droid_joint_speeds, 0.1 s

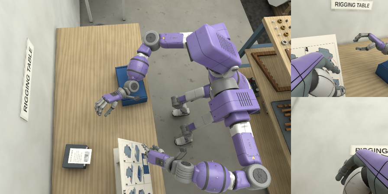R joints 103 24 -99 83 136 37 -31, 684 72 1024, 60 64 -47, 62 0 79, 31, tips 15 24 124, 21 70 125, 4 70 126, -13 70 121. L joints 40 95 -11 111 123 -48 11, 453 295 1067, -10 -57 -82, -99 17 0, 11, tips 17 -48 123, 21 -101 126, 4 -48 124, -13 -72 122. Torso joints 423. Base. Camera 591 454 2108, -13 -38 -92, -98 17 6

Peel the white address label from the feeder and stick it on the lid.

[-0.01, 0.00, 0.01, -0.03, -0.02, -0.02, 0.03, 0.67, 0.000, 0.000, 0.000, 0.000, 0.000, 0.000, 0.000, 0.000, 0.000, 0.000, 0.000, 0.000, -0.06, -0.08, 0.12, -0.01, -0.10, -0.07, 0.07, 0.85, 0.000, 0.000, 0.000, 0.000, 0.000, 0.000, 0.000, 0.000, 0.000, 0.000, 0.000, 0.000, 0.000, 0.068, 0.156, 0.01]
